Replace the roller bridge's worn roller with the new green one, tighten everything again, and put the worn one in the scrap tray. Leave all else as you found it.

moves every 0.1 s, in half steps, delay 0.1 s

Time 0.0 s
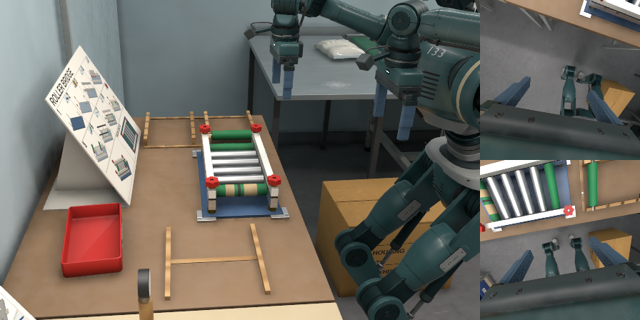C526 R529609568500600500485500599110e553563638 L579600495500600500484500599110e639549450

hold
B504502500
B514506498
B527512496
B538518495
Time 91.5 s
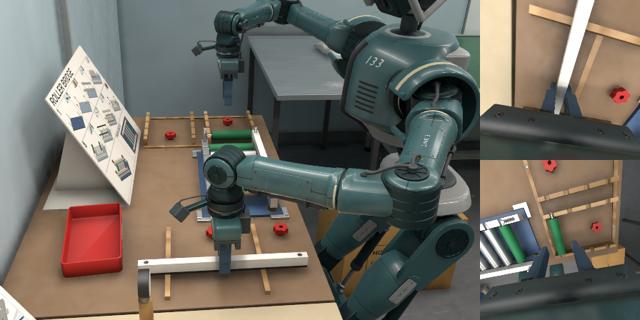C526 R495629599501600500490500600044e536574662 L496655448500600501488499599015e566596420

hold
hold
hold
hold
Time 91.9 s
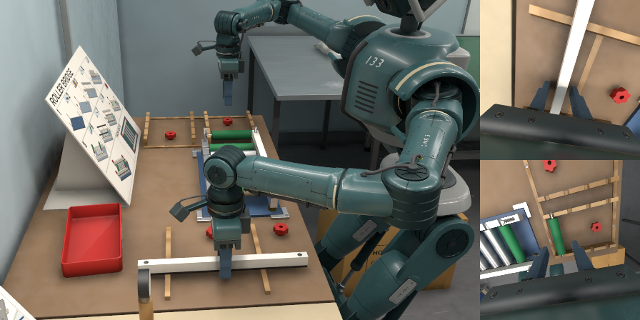C526 R495629599501600500490500600044e536574662 L496655448500600501488499599039e566596420

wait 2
L500476502500494500500
L500448502500490500500
L500422500500486500500
L502410504500480500500
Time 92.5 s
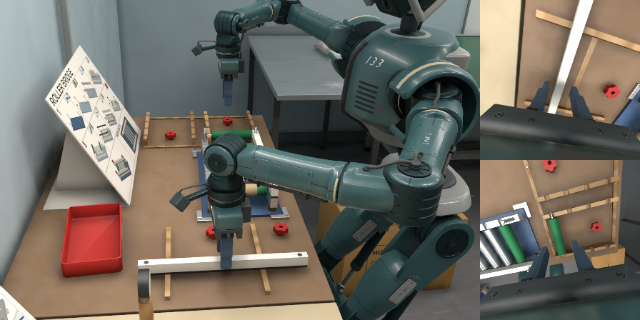C526 R495629599501600500490500600044e536574662 L496648448500600501483499599039e566595420

L508418529500470500500
L514438561498462498500
L522466585498456498500
L525490598500454500500
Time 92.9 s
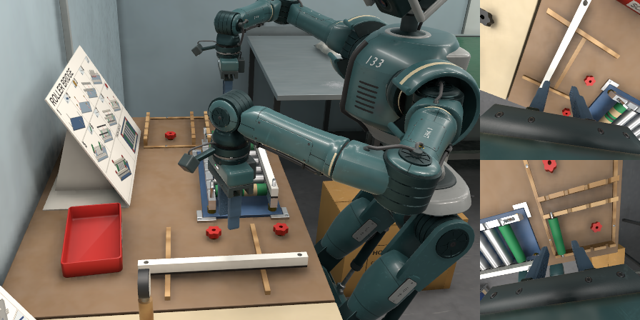C526 R495629599501600500490500600044e536574662 L498631457500600500459500591039e564590420

L527502604502454500500
L527502604502452498500e460496525
L525502602500452498500e452492531
L525502602500452500500
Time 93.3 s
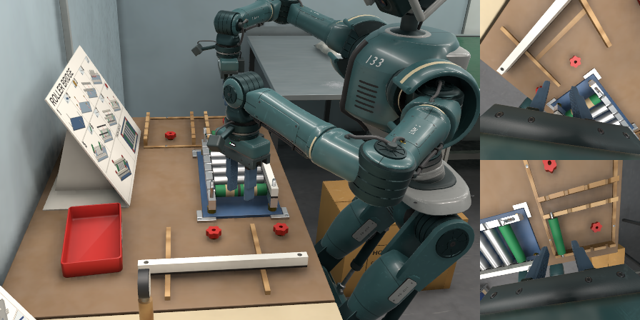C526 R495629599501600500490500600044e536574662 L504631480500600500430500571039e556590425

L527502604500452500500
L527500604500452500500
L527502604502452500500
L525502604502452500500
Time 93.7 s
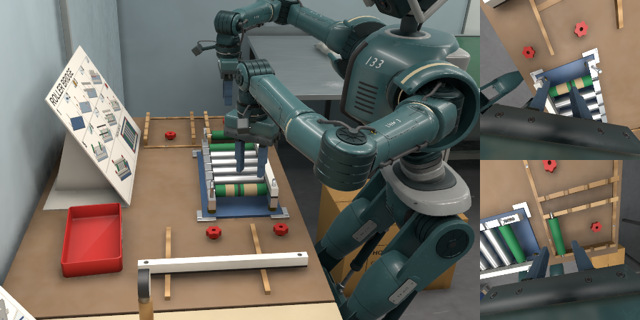C526 R495629599501600500490500600044e536574662 L510632503500600499409500542039e544589435

L525502602500452500500
L525500600500454500500
L525500594502456500500
L522500583502462500500
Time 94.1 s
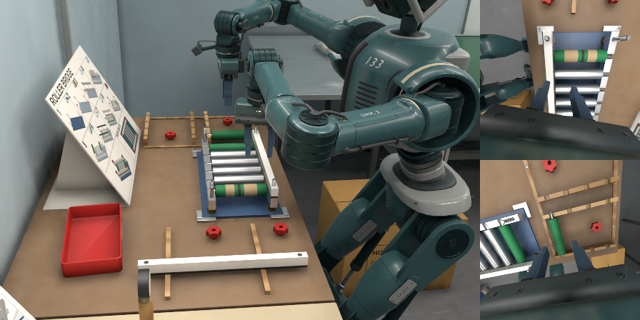C526 R495629599501600500490500600044e536574662 L515632526500600499400500508039e532589451

L517500563500470500500
L509502541500480500500
L505502520
L502500506
